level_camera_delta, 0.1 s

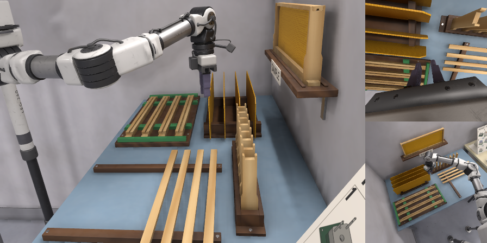R 53 276 955, 0 100 0, 21 0 -98, 24. Base. Camera 458, -3 36 93, 100 7 0

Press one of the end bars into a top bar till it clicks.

R531492468499518499500
